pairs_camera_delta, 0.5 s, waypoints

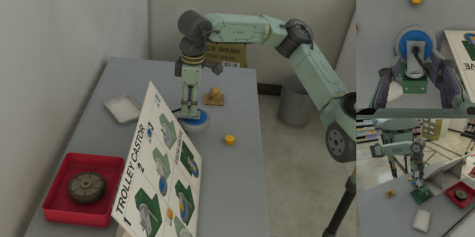R 34 -45 1156, -3 78 63, -9 62 -78, 56. Base. Camera 1653, 3 -77 -63

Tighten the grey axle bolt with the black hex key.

position x=+11 y=-8 z=+11 rotation rx=-2.1 ry=+52.4 rz=+42.6 grip=-56
